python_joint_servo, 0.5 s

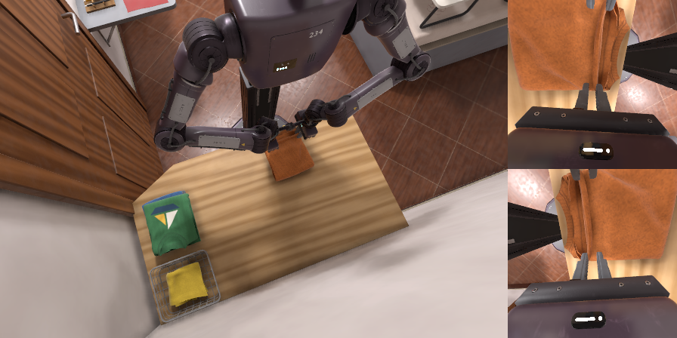R joints 19 40 -77 115 -60 -55 47, 184 -61 64, -4 14 -99, 100 2 -4, 16. L joints 26 43 -86 116 -55 -52 51, 181 75 62, -4 -14 -99, -100 -2 4, 13. Torso joints 880. Base. Camera 547 -271 1159, -25 10 -96, 33 94 1
right.servo_j([0.325, 0.691, -1.348, 2.001, -1.049, -0.963, 0.816])
right.gripper.move(0.016)
left.servo_j([0.453, 0.750, -1.506, 2.031, -0.961, -0.903, 0.894])
left.gripper.move(0.013)
torso.move(0.880)
base.move(0.000, 0.000, 0.000)

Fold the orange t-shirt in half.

right.servo_j([0.347, 0.646, -1.334, 1.855, -1.011, -0.874, 0.732])
right.gripper.move(0.013)
left.servo_j([0.485, 0.704, -1.510, 1.886, -0.929, -0.798, 0.824])
